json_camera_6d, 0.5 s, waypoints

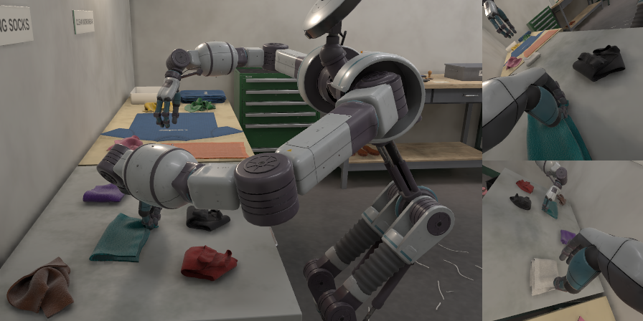R -280 -155 1786, 0 95 30, -38 28 -88, 46, tips 21 25 153, 30 91 155, 6 91 155. L -265 183 1320, 0 94 34, -19 33 -93, 4, tips 23 -51 148, 30 -73 151, 6 -78 152. Base. Camera 1394, 1 -95 -30
{"right": {"position": [-0.280, -0.155, 1.786], "rotation": [0.924, 0.121, -0.363, -0.382, 0.280, -0.881], "gripper": 0.046, "thumb": [0.021, 0.025, 0.153], "index": [0.030, 0.091, 0.155], "middle": [0.006, 0.091, 0.155]}, "left": {"position": [-0.265, 0.183, 1.320], "rotation": [0.983, 0.058, -0.176, -0.185, 0.330, -0.926], "gripper": 0.004, "thumb": [0.023, -0.051, 0.148], "index": [0.030, -0.073, 0.151], "middle": [0.006, -0.078, 0.152]}, "base": [0.000, 0.000, 0.000]}

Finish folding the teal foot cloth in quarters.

{"right": {"position": [-0.280, -0.154, 1.785], "rotation": [0.922, 0.119, -0.368, -0.387, 0.279, -0.879], "gripper": 0.046, "thumb": [0.021, 0.025, 0.153], "index": [0.030, 0.090, 0.155], "middle": [0.006, 0.090, 0.155]}, "left": {"position": [-0.265, 0.182, 1.325], "rotation": [0.983, 0.061, -0.175, -0.185, 0.339, -0.922], "gripper": 0.000, "thumb": [0.024, -0.061, 0.146], "index": [0.029, -0.062, 0.149], "middle": [0.006, -0.070, 0.151]}, "base": [0.000, 0.000, 0.000]}
